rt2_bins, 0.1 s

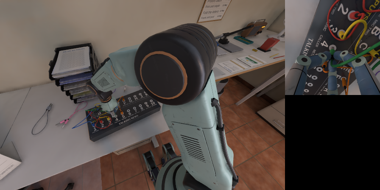R 385 261 851, -1 0 -100, 99 10 -1, 9, tips 0 -12 147, 10 6 147, -11 7 147. Base. Camera 54 184 1394, 58 -21 -79, -34 -94 0

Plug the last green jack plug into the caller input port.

0 128 127 127 128 128 128 249 128 128 128 128 128 127 129 128 127 128 128 128
